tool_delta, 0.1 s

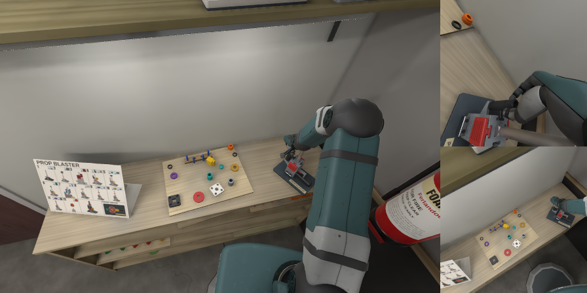R 358 772 589, 32 95 0, -15 5 99, 10, tips 15 29 124, 15 64 126, 7 44 66. Base. Head 11 51. Camera 927, 0 78 63, 100 0 0

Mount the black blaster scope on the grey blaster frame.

R501499505500500500490t501506499i501492498m500500500 B500500500
